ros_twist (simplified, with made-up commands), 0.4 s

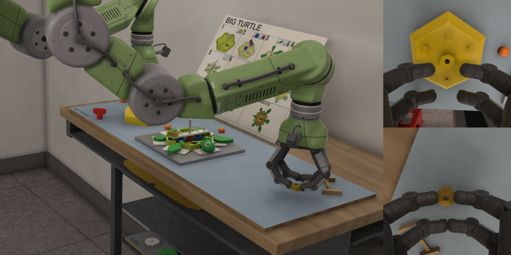R 501 -343 31, 0 0 -100, -52 85 0, 15, tips 19 -16 131, 18 14 131, -18 7 127, -18 -7 127. L 469 231 70, 0 -1 -100, 4 -100 1, 27, tips 19 21 131, 18 -21 131, -18 -20 130, -18 20 130. Base. Camera -344 -1142 522, 55 77 -31, 82 -57 5

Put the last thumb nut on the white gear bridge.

right_twist: {linear: {x: 0.017, y: 0.236, z: 0.089}, angular: {x: 0.00, y: 0.01, z: 0.40}}
right_gripper: {position: 0.000}
right_thumb: {thumb_x: 0.000, thumb_y: -0.003, thumb_z: 0.001}
right_index: {index_x: 0.000, index_y: 0.003, index_z: 0.001}
right_middle: {middle_x: 0.000, middle_y: 0.003, middle_z: 0.001}
right_ring: {ring_x: 0.000, ring_y: -0.003, ring_z: 0.002}
left_twist: {linear: {x: 0.000, y: 0.001, z: 0.000}, angular: {x: 0.00, y: 0.00, z: 0.00}}
left_gripper: {position: 0.027}
left_thumb: {thumb_x: 0.000, thumb_y: 0.000, thumb_z: 0.000}
left_index: {index_x: 0.000, index_y: 0.000, index_z: 0.000}
left_middle: {middle_x: 0.000, middle_y: 0.000, middle_z: 0.000}
left_ring: {ring_x: 0.000, ring_y: 0.000, ring_z: 0.000}
cmd_vel: {linear: {x: 0.000, y: 0.000}, angular: {z: 0.000}}
